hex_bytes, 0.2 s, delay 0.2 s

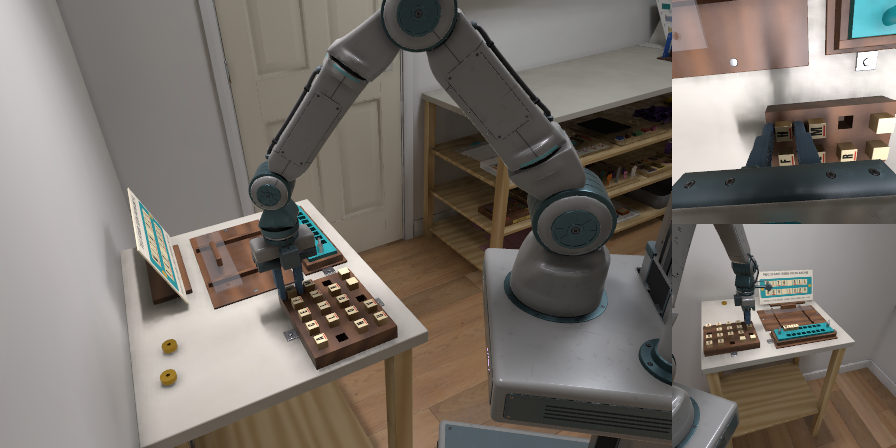R -136 571 731, 0 100 0, 91 0 41, 24. Base. Camera 615, -4 51 86, 100 8 0

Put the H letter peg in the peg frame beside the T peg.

80A80579B800800800FFF800800800
